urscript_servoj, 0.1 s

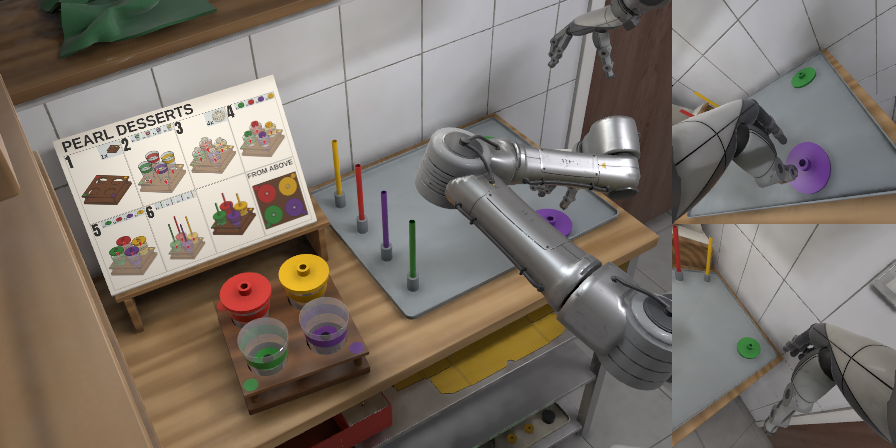R joints 74 68 -41 86 -97 80 -167, 674 -274 246, 0 0 -100, 94 34 0, 104, tips 9 -10 133, 25 112 135, 6 113 135, -11 113 131. L joints 100 29 -89 124 63 -95 128, 530 -72 87, 0 1 -100, -98 -19 0, 22, tips 14 -24 134, 17 -78 136, 7 -47 80, -11 -43 72. Torso joints 577. Base. Camera -227 864 1112, 64 -36 -68, -55 -83 -8
servoj([1.2870, 1.1904, -0.7145, 1.5009, -1.6919, 1.3952, -2.9123]) # right
rq_move(0) # right
set_thumb([0.009, -0.010, 0.133]) # right
set_index([0.025, 0.112, 0.135]) # right
set_middle([0.006, 0.113, 0.135]) # right
set_ring([-0.011, 0.113, 0.131]) # right
servoj([1.7403, 0.5014, -1.5456, 2.1709, 1.0981, -1.6500, 2.2413]) # left
rq_move(200) # left
set_thumb([0.014, -0.024, 0.134]) # left
set_index([0.017, -0.078, 0.136]) # left
set_middle([0.007, -0.047, 0.080]) # left
set_ring([-0.011, -0.043, 0.072]) # left
set_torso([0.577])
set_base([0.000, 0.000, 0.0000])

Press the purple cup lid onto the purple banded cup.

servoj([1.2867, 1.1912, -0.7138, 1.5027, -1.6912, 1.3950, -2.9114]) # right
servoj([1.6996, 0.4800, -1.5811, 2.1662, 1.0362, -1.6377, 2.2579]) # left
set_thumb([0.014, -0.023, 0.134]) # left
set_middle([0.006, -0.047, 0.080]) # left
set_ring([-0.011, -0.043, 0.071]) # left
set_base([0.000, 0.000, 0.0002])
